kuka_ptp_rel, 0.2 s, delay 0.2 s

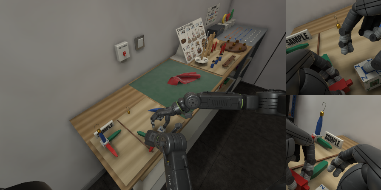R joints 46 19 -70 84 77 -34 -2, 483 110 905, -20 49 -85, 62 73 27, 30, tips 13 18 104, 20 61 105, 5 61 105, -8 34 56, -18 33 50. L joints -6 8 -18 124 -16 -80 61, 443 146 880, 20 -26 -95, -81 -59 -1, 10, tips 13 -25 104, 21 -47 105, 6 -48 106, -9 -36 47, -18 -35 43. Torso joints 791. Camera 151 293 1460, 70 -25 -67, -40 -91 -7

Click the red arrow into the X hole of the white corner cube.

R: GRIP(36.5)
L: PTP_REL {A1 0.77, A2 -3.52, A3 0.71, A4 -1.15, A5 -2.57, A6 -1.00, A7 -5.16}
L: GRIP(0.0)
